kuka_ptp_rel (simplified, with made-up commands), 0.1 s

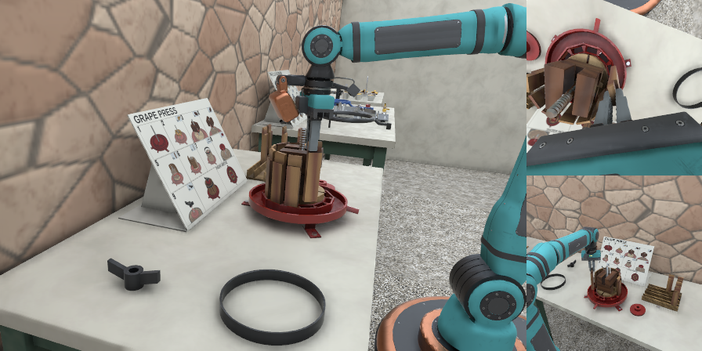R joints -5 -12 110 0 82 -19, 527 42 213, 0 0 -100, -41 91 0, 8. Base. Camera 465 961 418, 18 -94 -30, -98 -20 5

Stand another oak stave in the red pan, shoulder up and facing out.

PTP_REL {A1 0.74, A2 0.19, A3 0.46, A4 0.00, A5 -0.63, A6 -0.74}
GRIP(0.0)
